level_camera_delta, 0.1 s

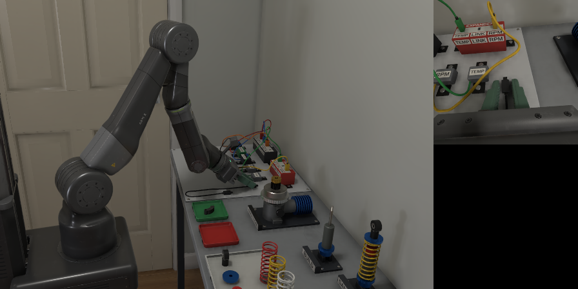R 127 658 1254, 78 60 17, 21 0 -98, 21. Base. Camera 1503, 1 39 92, 100 -2 0

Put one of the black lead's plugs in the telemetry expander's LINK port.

R501503500 B500500500
